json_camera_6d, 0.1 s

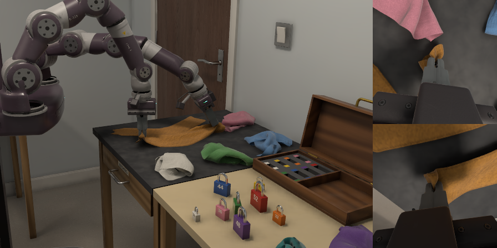R -154 31 1504, -1 95 32, 100 0 2, 4. L 104 -8 1621, 44 81 39, 26 30 -92, 3. Base. Camera 1363, 2 -95 -31
{"right": {"position": [-0.154, 0.031, 1.504], "rotation": [-0.019, -0.317, 0.948, 1.000, 0.004, 0.022], "gripper": 0.004}, "left": {"position": [0.104, -0.008, 1.621], "rotation": [0.860, -0.504, 0.075, 0.259, 0.305, -0.917], "gripper": 0.003}, "base": [0.000, 0.000, 0.000]}

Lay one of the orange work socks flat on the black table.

{"right": {"position": [-0.154, 0.013, 1.508], "rotation": [-0.020, -0.317, 0.948, 1.000, 0.006, 0.023], "gripper": 0.001}, "left": {"position": [0.098, -0.026, 1.625], "rotation": [0.861, -0.504, 0.076, 0.260, 0.306, -0.916], "gripper": 0.003}, "base": [0.000, 0.000, 0.000]}
